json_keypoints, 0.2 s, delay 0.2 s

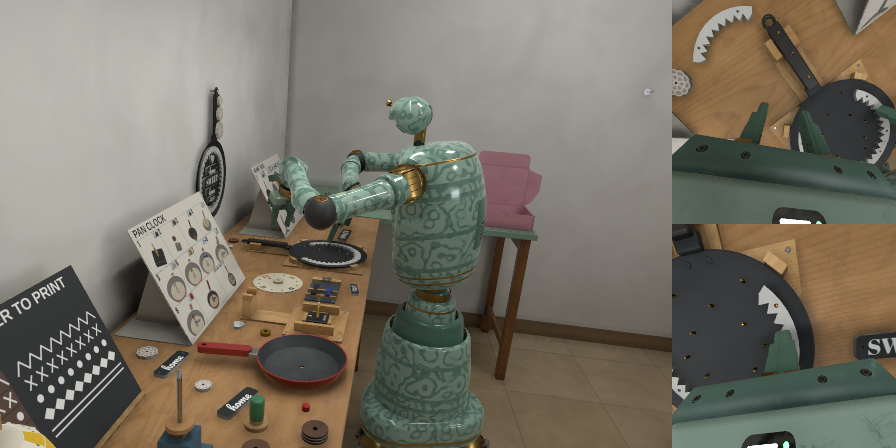R 400 40 38, 29 8 -95, 29 -96 1, 0. L 505 253 132, 27 -20 -94, -58 -81 0, 43. Base. Camera -238 1773 631, 32 -90 -28, -93 -36 8
{"right": {"points": [365.1, 30.0, 152.2, 397.4, 49.1, 37.8, 403.1, 30.0, 37.9]}, "left": {"points": [471.7, 276.6, 245.4, 486.1, 227.3, 132.4, 523.0, 278.9, 132.4]}, "base": [0.0, 0.0, 0.000]}

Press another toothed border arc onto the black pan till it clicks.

{"right": {"points": [365.1, 30.2, 145.2, 397.4, 49.4, 30.8, 403.2, 30.2, 31.0]}, "left": {"points": [471.7, 276.6, 245.4, 486.1, 227.2, 132.5, 522.9, 278.8, 132.4]}, "base": [-0.1, 0.1, 0.000]}
